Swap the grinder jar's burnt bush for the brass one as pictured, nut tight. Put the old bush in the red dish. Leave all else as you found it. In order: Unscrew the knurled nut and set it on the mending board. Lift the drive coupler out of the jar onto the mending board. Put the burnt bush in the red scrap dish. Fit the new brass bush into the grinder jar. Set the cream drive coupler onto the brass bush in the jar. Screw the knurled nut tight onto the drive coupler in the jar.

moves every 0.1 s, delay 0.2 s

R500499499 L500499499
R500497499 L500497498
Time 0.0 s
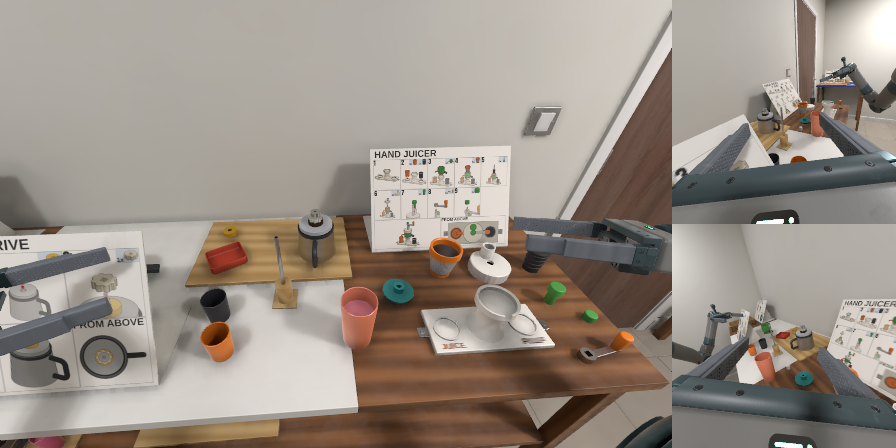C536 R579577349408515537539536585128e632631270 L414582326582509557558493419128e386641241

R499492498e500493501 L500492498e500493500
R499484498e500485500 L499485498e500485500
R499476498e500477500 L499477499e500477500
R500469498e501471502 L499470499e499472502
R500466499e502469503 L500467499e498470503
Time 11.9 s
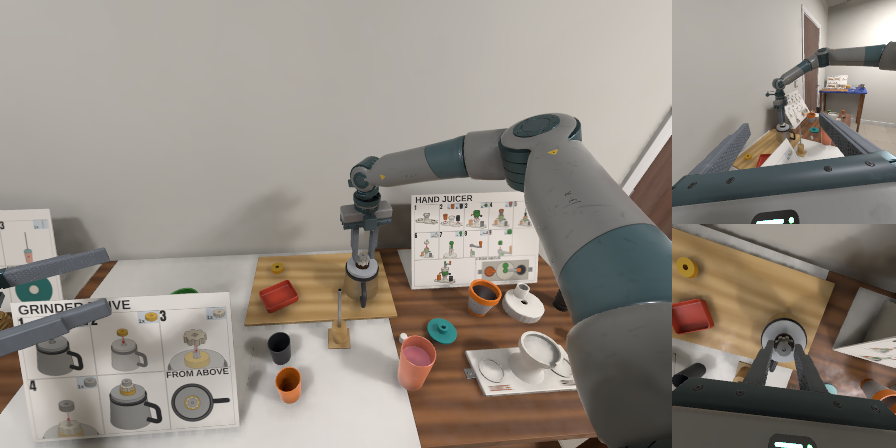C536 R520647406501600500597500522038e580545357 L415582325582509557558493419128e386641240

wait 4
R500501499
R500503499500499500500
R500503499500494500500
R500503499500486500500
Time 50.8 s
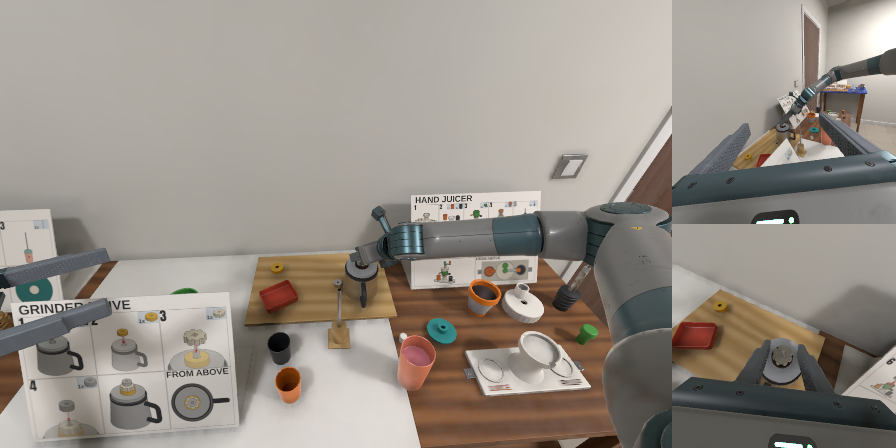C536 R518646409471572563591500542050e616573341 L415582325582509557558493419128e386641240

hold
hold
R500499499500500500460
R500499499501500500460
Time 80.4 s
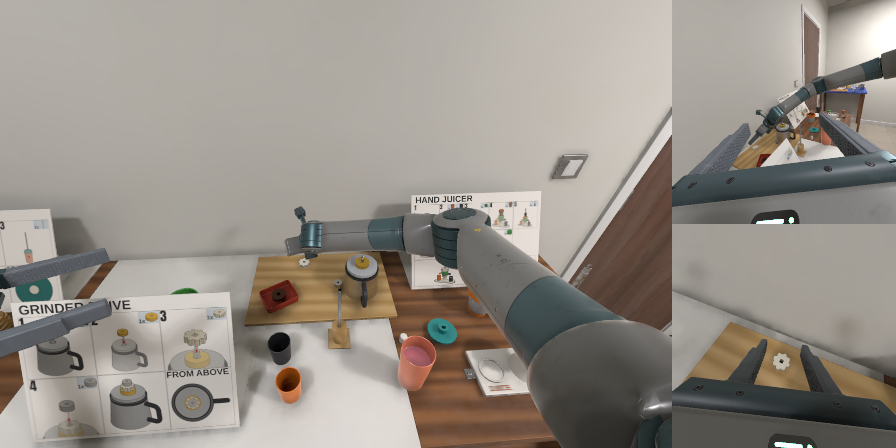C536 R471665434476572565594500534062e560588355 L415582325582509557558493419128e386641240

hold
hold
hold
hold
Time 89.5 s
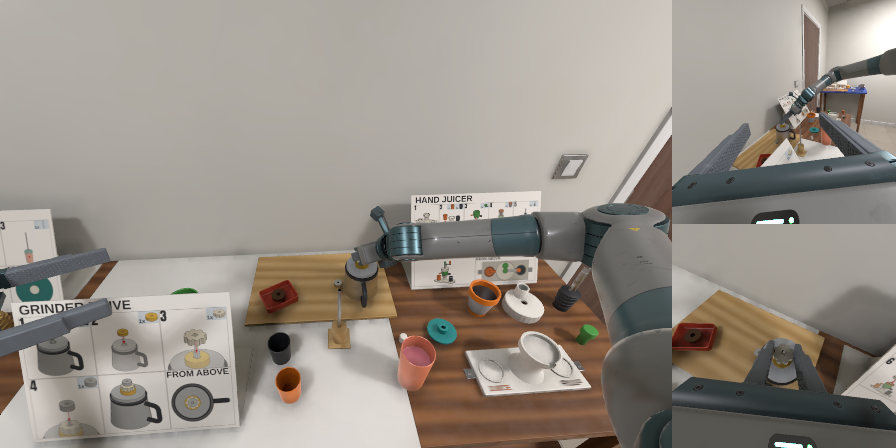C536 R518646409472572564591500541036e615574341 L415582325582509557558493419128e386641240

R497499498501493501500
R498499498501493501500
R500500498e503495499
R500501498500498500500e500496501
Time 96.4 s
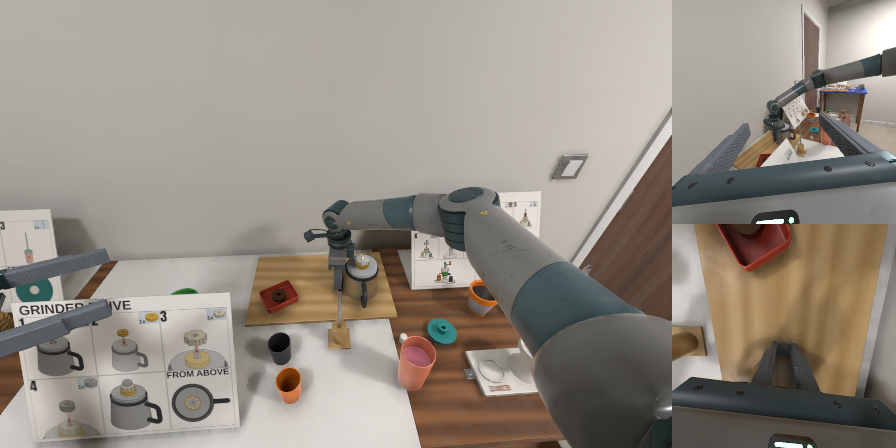C536 R502678408500600500508500600024e563577358 L415582325582509557558493419128e386642240

R496458499
R495444499500499500500
R494437498499495500500
R496436499499489500500
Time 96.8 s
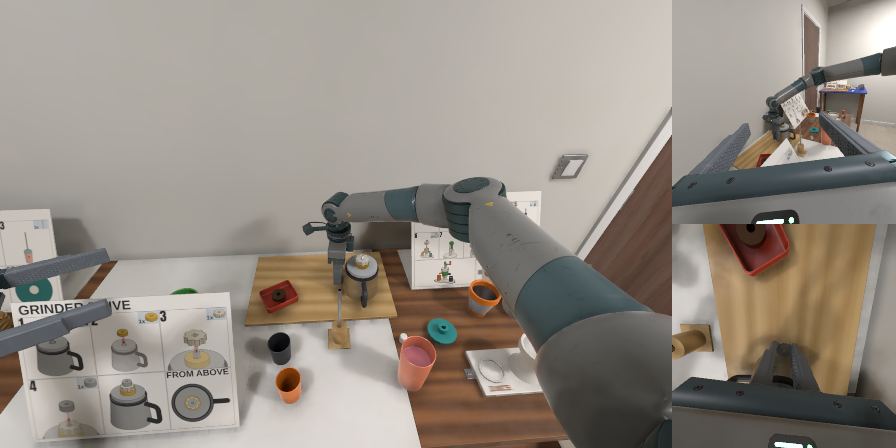C536 R501670408500600501508499600024e564572358 L415582325582509557558493419128e386641240

R499441499499483500500
R501448498499479500500
R505458498500478500500
R509466498500477500500
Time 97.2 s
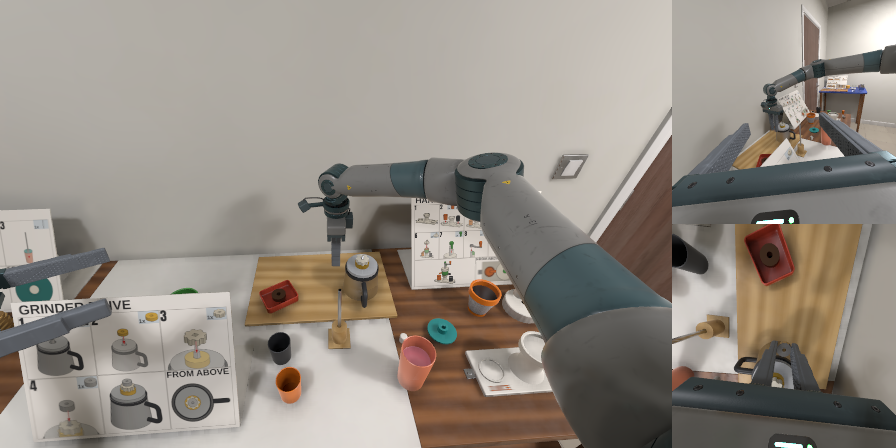C536 R500652408500600500498500600024e567561359 L415582325582509557558493419128e386641240

R514476497500477500500
R518482497500477500500
R521488497500477500500
R523492497500477500500
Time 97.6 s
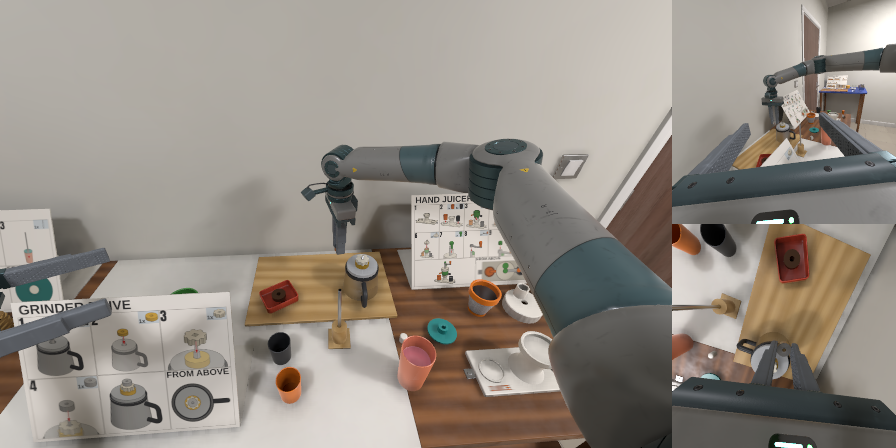C536 R503640408500600500469500595024e571555359 L415582325582509557558493419128e386641240

R524495497500476500500
R525497496500476499500
R526499496500477499500e517499496
R525501497500478499500e517499495
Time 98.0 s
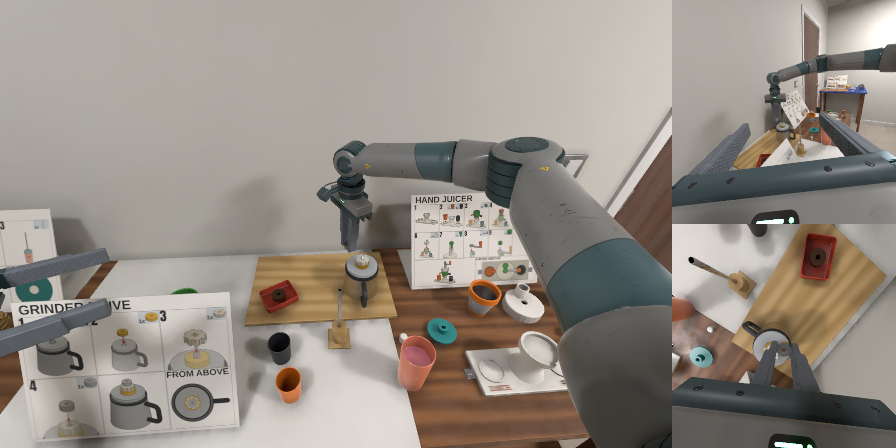C536 R509637408500600500448499586024e577554358 L415582325582509557558493419128e386641240

R522506497499481500500e514503496
R517510497499485500500e510507497
R511511497499490500500e504508499
R506510498500495500500e500505500
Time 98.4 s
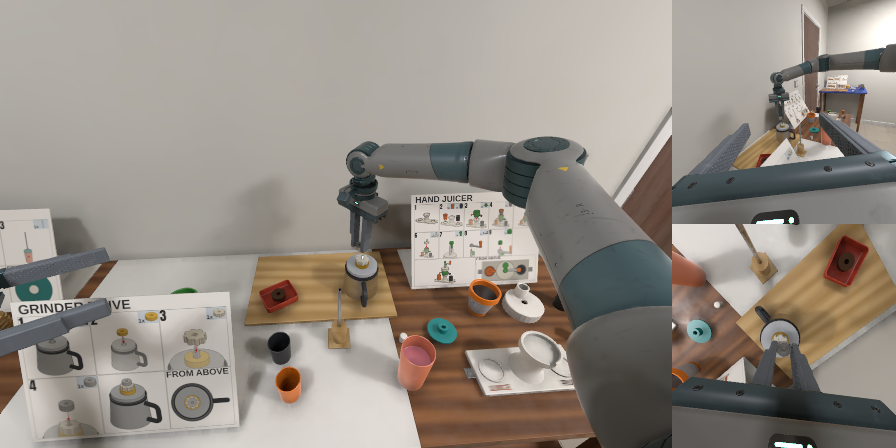C536 R517638407500600500429500570024e584553356 L415582325582509557558493419128e386641240

R502507499e497505501
R500505499
R500503499
R500502499
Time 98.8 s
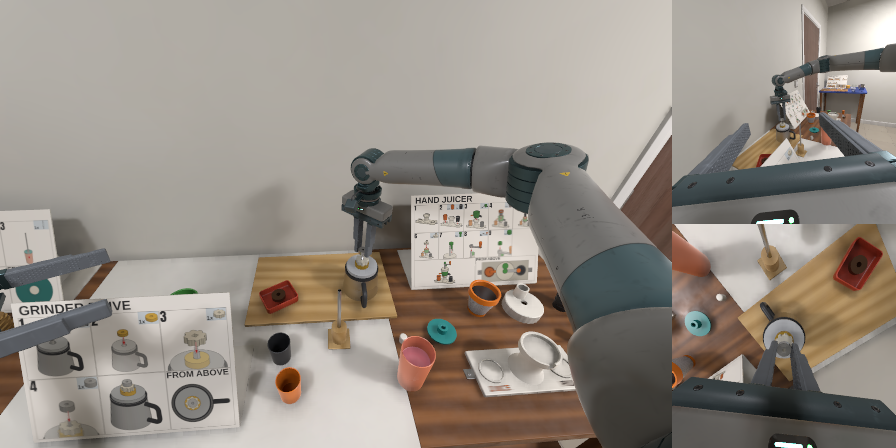C536 R519642407500600500423500564024e586555356 L415582325582509557558493419128e386641240

hold
R500501498
hold
hold
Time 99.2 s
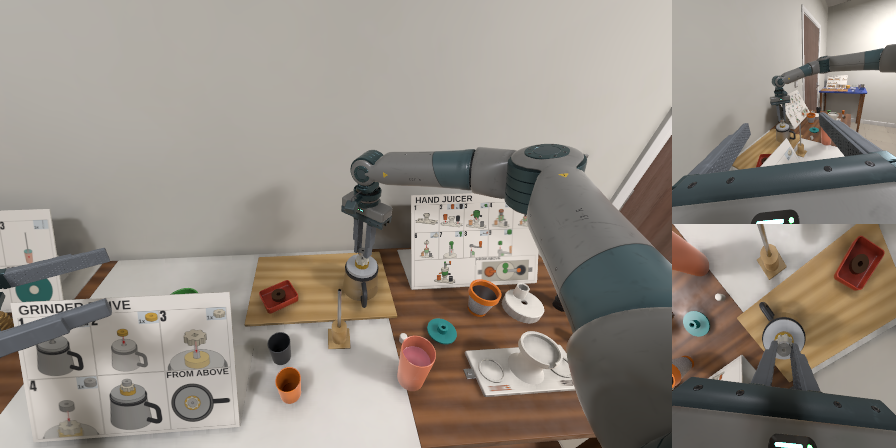C536 R519643407500600500423500564024e585556356 L415582325582509557558493419128e386641240

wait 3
R501499499
R501500499
R501502499
R501504499
R500505499
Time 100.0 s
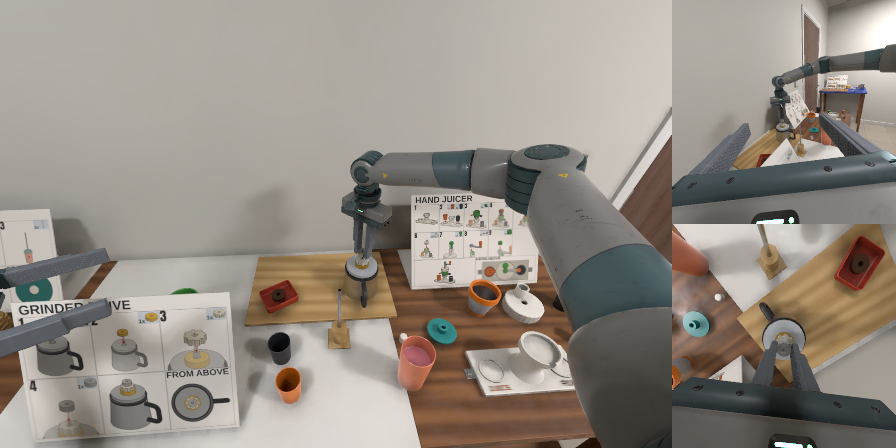C536 R519643407500600500423500564024e586556356 L415582325582509557558493419128e386641240

R500505499
R500505499
R500505499
R501504499
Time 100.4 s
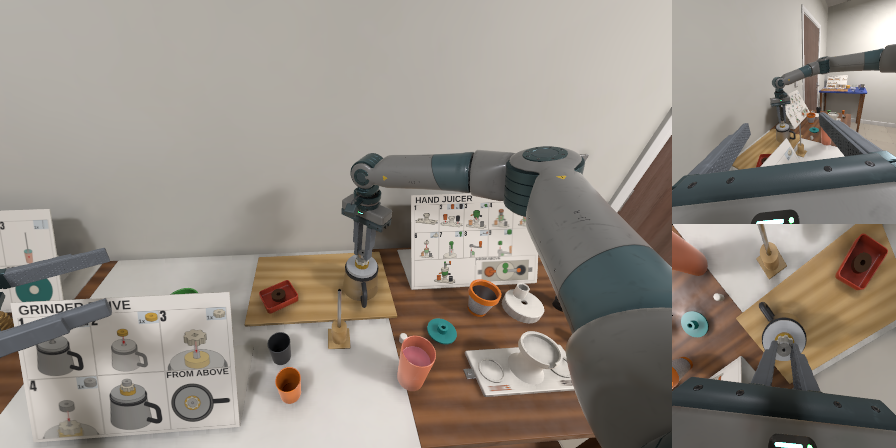C536 R519645407500600500423500564024e585557356 L415582325582509557558493419128e386641240

hold
R500499498
hold
hold
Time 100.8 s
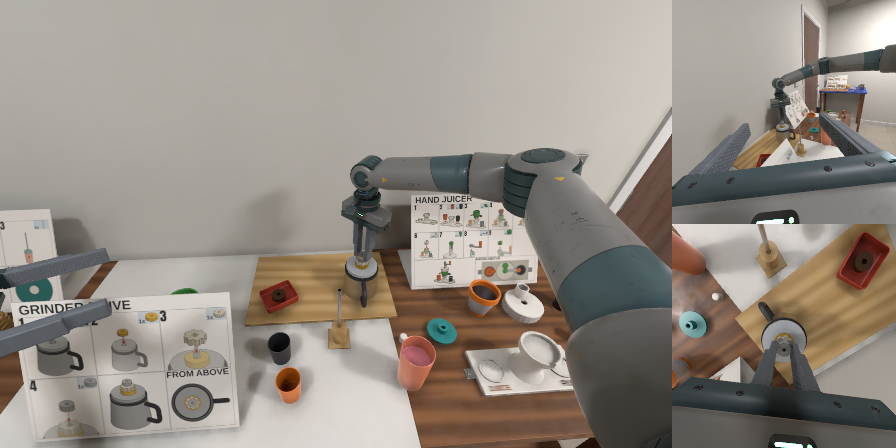C536 R519646407500600500423500564024e585558356 L415582325582509557558493419128e386641240

hold
hold
hold
R501499498500522500500
R501500498500544500500
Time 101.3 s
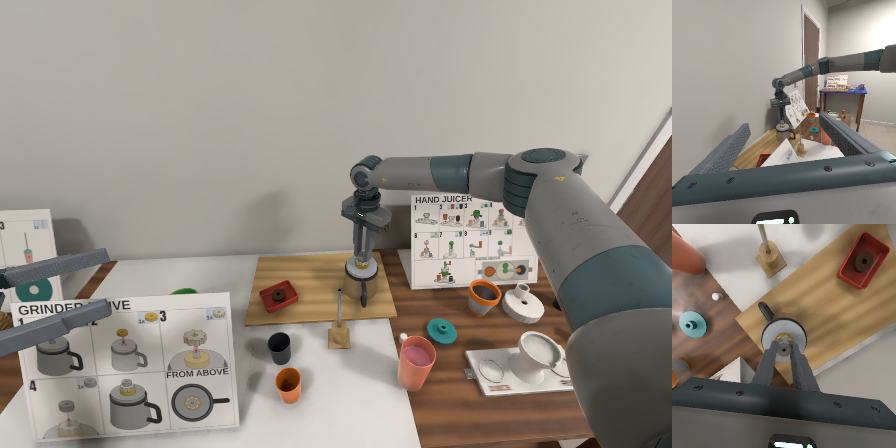C536 R519646407500600500423500564024e585558356 L415582325582509557558493419128e386641240

R501500498500562500500
R500500499500568500500
R500500499500570500500e496498501
R500500499500570500500
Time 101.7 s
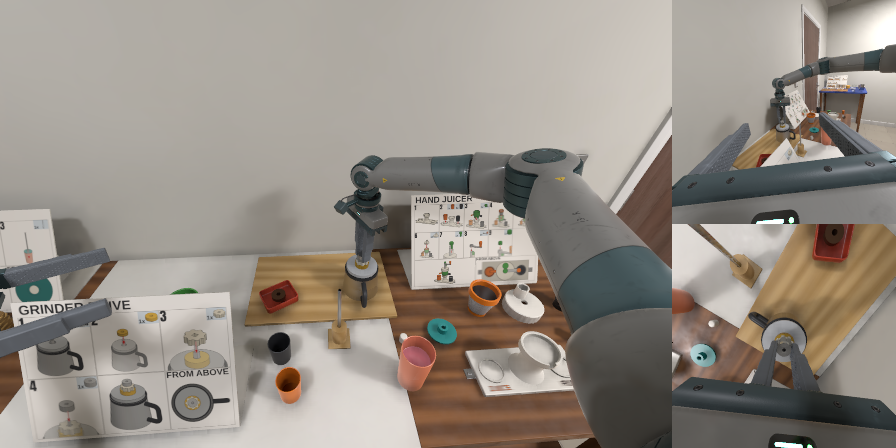C536 R520646407500600500460500592024e585558356 L415582325582509557558493419128e386641240

R500500499501571500500
R500500499500571500500
R500500499500571500500
R500500499500570500500
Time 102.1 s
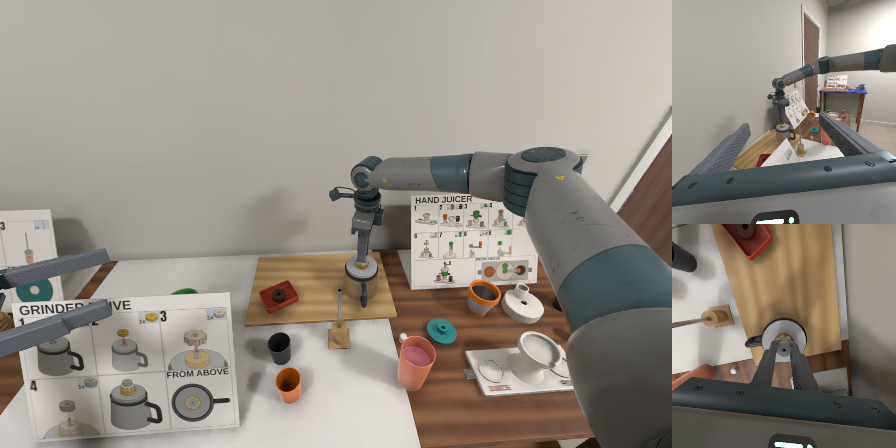C536 R519647407500600500537500593024e585557356 L415582325582509557558493419128e386642240

R501500499500570500500e496499502
R501500499500571500500
R501500499500571500500
R501500499500571500500
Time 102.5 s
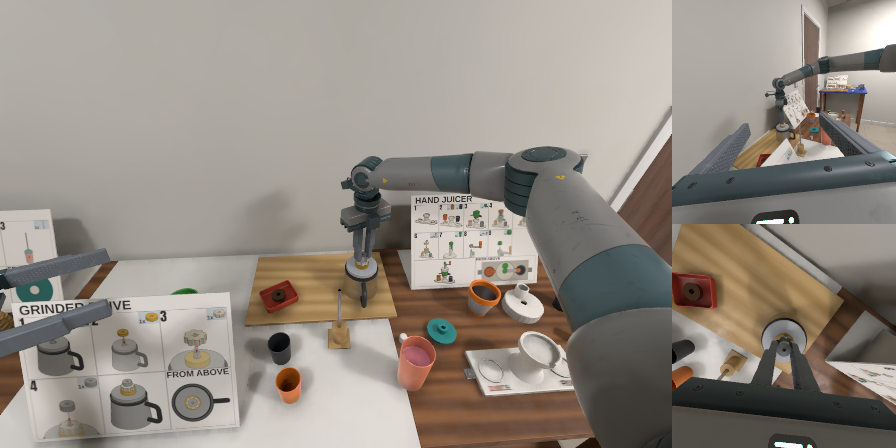C536 R519647407500600500592500539024e585557356 L415582325582509557558493419128e386641240

R501500499500571500500
R501500499500571500500e494497502 Le500499502
R501500499500571500500
R501500499500571500500
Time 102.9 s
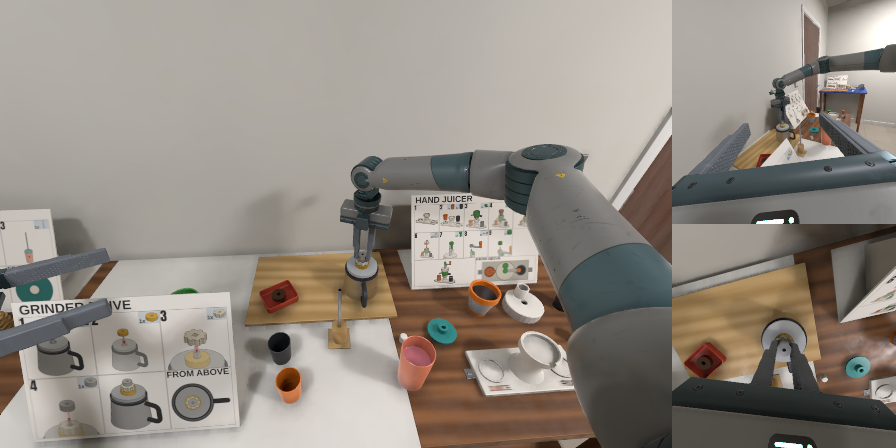C536 R519646407500600500595500470024e585556356 L415582325582509557558493419128e386641240

R501500499500571500500
R501500499500570500500
R501500499500570500500
R502500499500567500500e494498502
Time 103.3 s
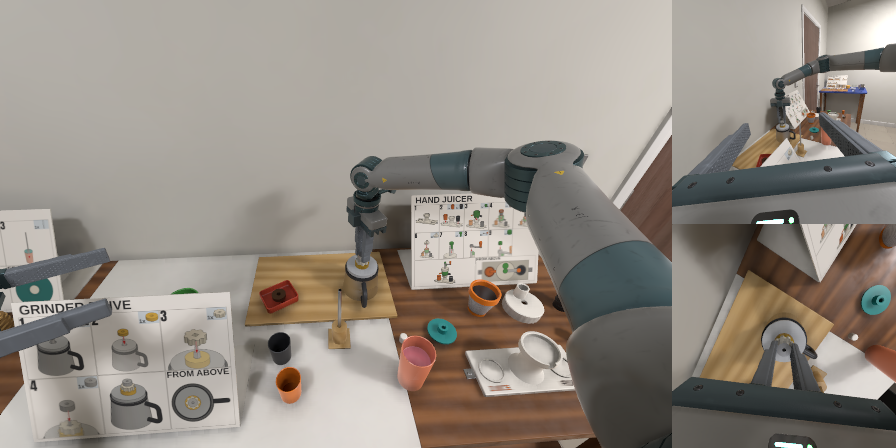C536 R519646407500600500536500407024e585555356 L415582325582509557558493419128e386641240

R502500499500549500500
hold
R502500499500511500500
hold
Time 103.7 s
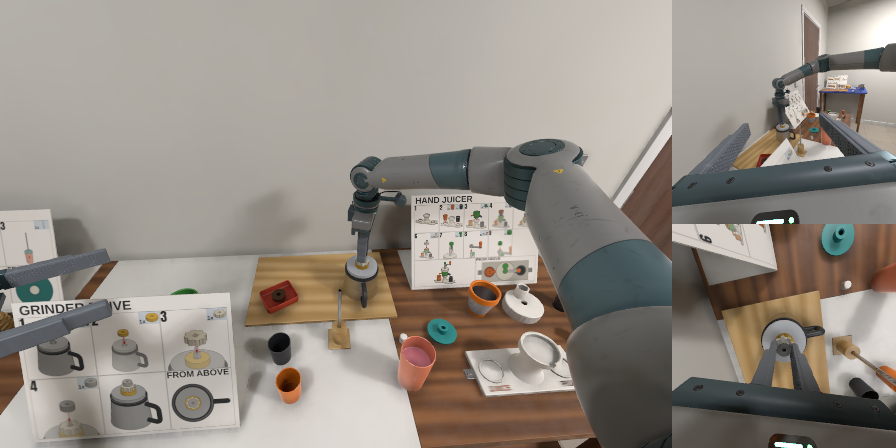C536 R519647407500600500474500403024e584554356 L415582325582509557558493419128e387642240

hold
hold
R501499499500499500510
R501499499500496500500
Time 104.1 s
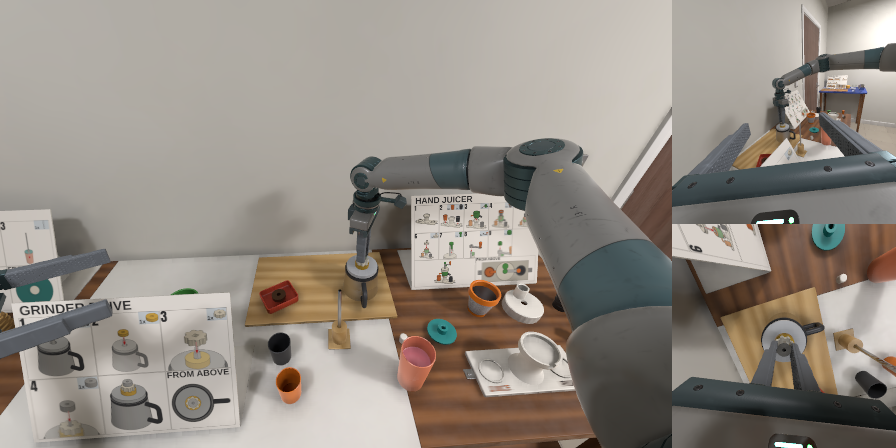C536 R519647407500600500464500407024e584554356 L415582325582509557558493419128e387642240

R501498499500477500500
R500498499500456500500
R500498499500439500500
R500499499500432500500
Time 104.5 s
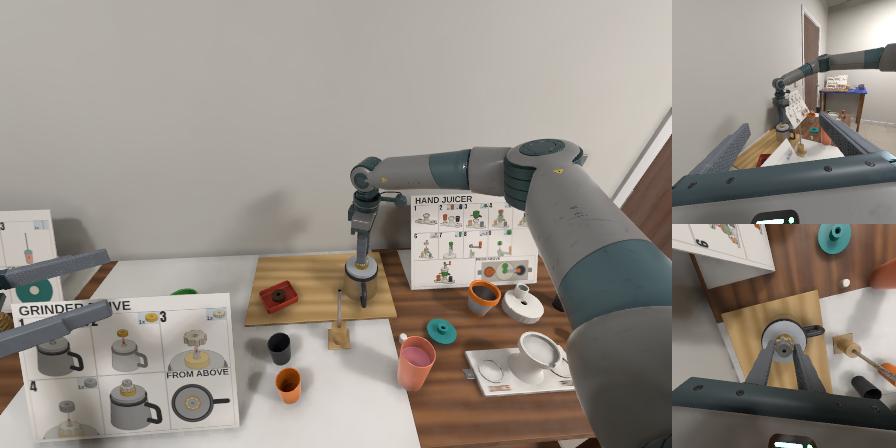C536 R520647407500600500476500403034e584554356 L415582325582509557558493419128e386642240

R501499499500430500500e498503500
R501499499500430500500
R500499499500429500500
R500498499500429500500
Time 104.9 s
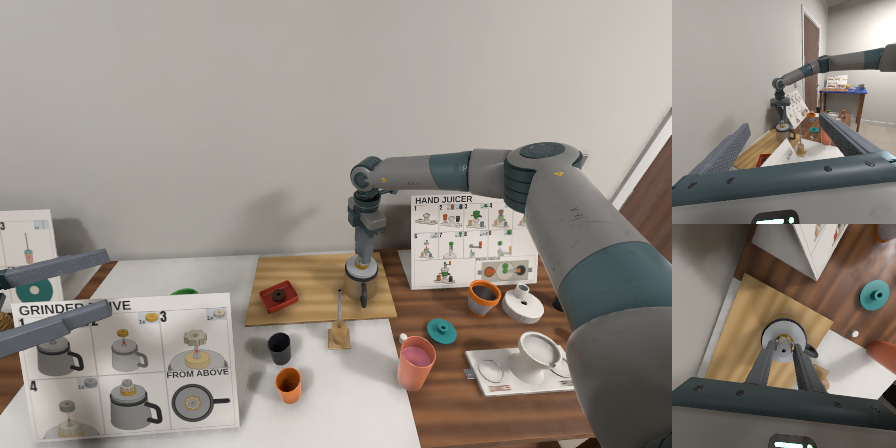C536 R520647407500600500549500413034e584555356 L415582325582509557558493419128e386641240

R500499498500429500500
R501499498500429500500e499503501
R500499499500429501500
R500499499500429501500
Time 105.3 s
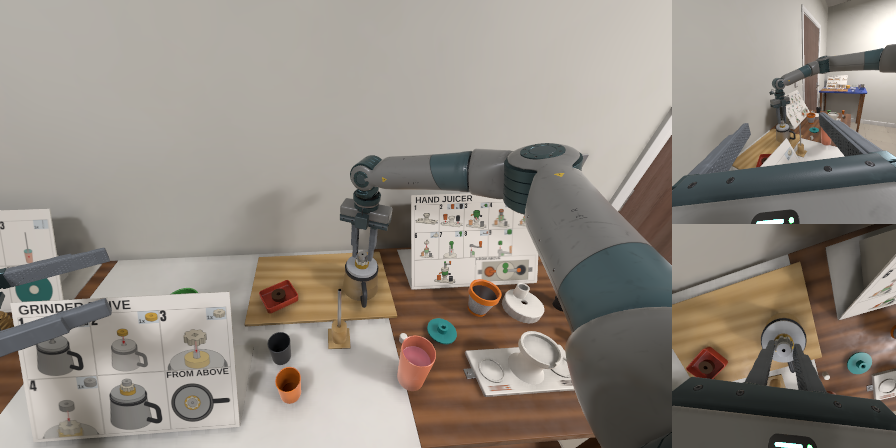C536 R520646407500600500594500465034e585556356 L415582325582509557558493419128e386641240

R500499499500429500500
R501499499501429500500
R500499499500429500500e498501500
R500499499500429500500
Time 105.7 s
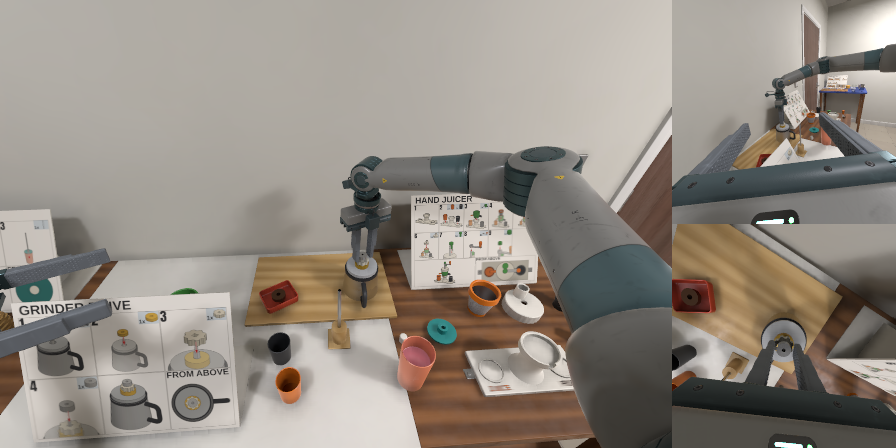C536 R519647407500600500586500552034e585557356 L415582325582509557558493419128e386642240

R500499499500429500500
R500499499500429500500
R501499498500429500500
R501499498500429500500
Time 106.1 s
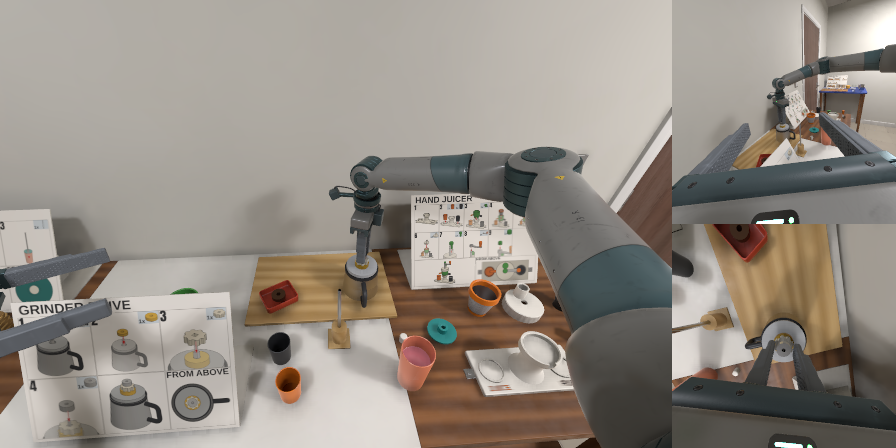C536 R519646407500600500523500597034e585557356 L415582325582509557558493419128e386641240

R501499499500429500500e497501501
R500499499500429500500
R500499499500429500500
R500499499500429500500
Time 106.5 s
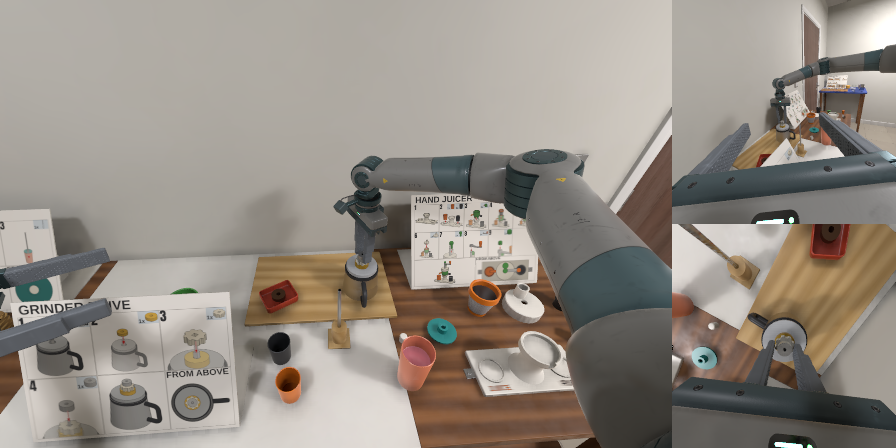C536 R520646407500600500446500584034e586558356 L415582325582509557558493419128e386641240

R500499499500429500500
R501499499500429500500e496501501
R500499499500429500500
R500499499500432500500
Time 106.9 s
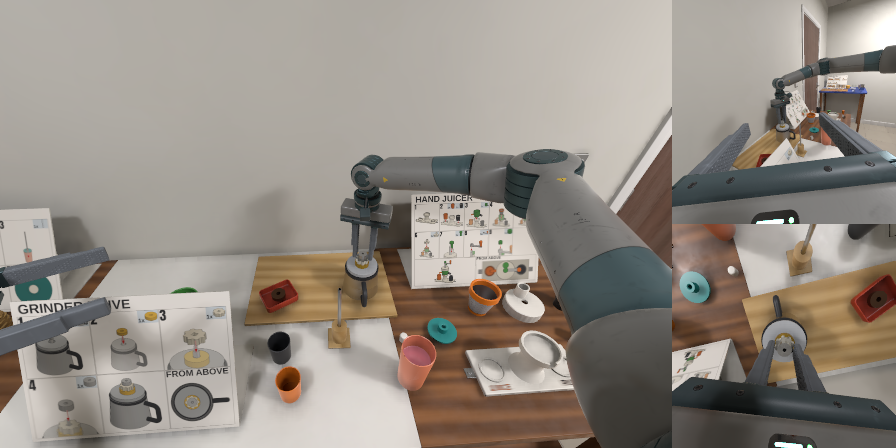C536 R520646407500600500402500520034e586558356 L415581325582509557558493419128e386641241

R500499498500451500500
hold
R501498499501490500500
R501499499501497500466
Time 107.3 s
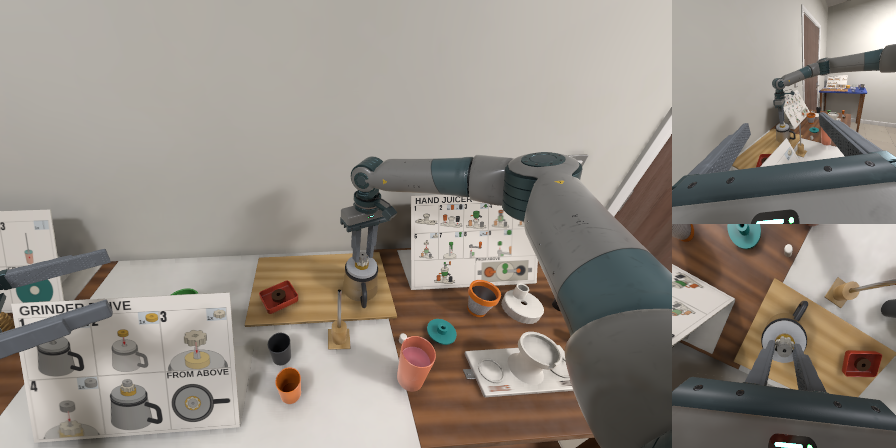C536 R520647407500600500412500453034e585559356 L415582325582509557558493419128e386642240

hold
hold
R500499499
R500499499500504500500
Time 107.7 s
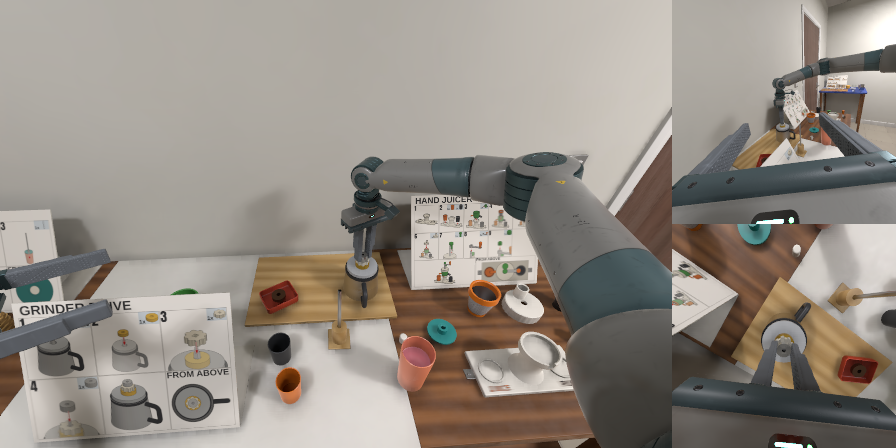C536 R520647407500600500414500449025e586559356 L415582325582509557558493419128e387642240

R500499499500522500500
R500500499500542500500
R500500499500558500500
R501500499500566500500e496499501
R501500499500568500500
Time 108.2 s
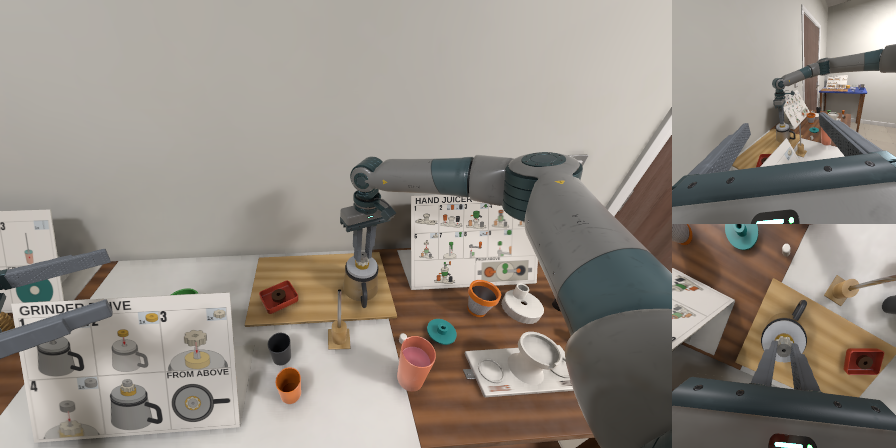C536 R520647407500600500408500460025e586559356 L415582325582509557558493419128e386642240

R501500499500569501500
R501500499500569501500
R501500499500569500500e497499501 Le500500502
R501500499500569500500
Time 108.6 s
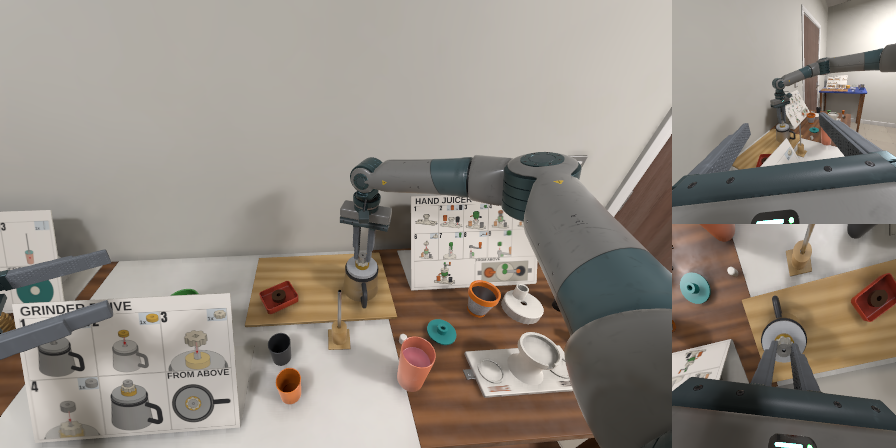C536 R520647407500600500405500530025e585559356 L415583325582509557558493419128e387642240

R501500499500569500500
R501500499500569500500
R501500499500569500500
R501500499500569500500e497498501
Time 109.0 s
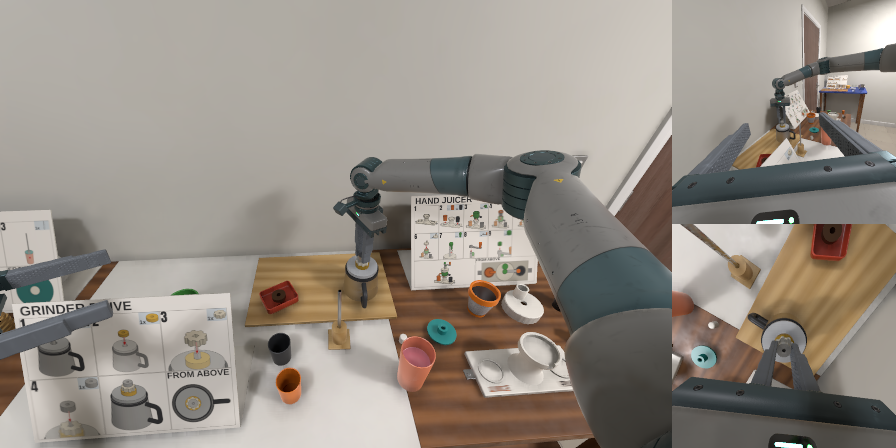C536 R519647407500600500462500593025e585559356 L415583325582509557558493419128e387642240

R501500498501570500500
R501500498500570500500
R501500498500569500500
R501500498500569500500
